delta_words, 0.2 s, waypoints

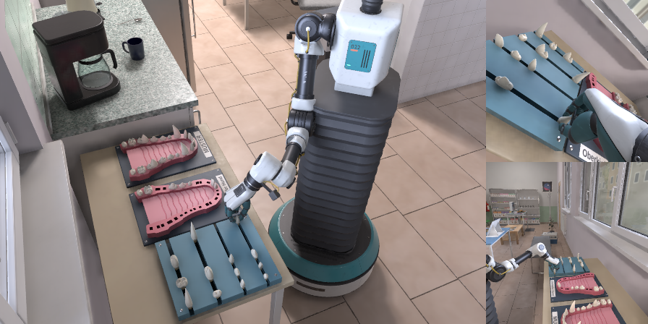R -21 1128 899, -1 100 -1, -92 -2 -38, 2, tips 15 35 124, 16 60 125, 7 43 71, -10 40 63, -21 39 57. Base. Camera 1145, 0 69 72, 100 0 0

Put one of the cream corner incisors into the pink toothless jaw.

R up 14 close 2t500506498i501494498m500500498r500500498l500501498 B500500500
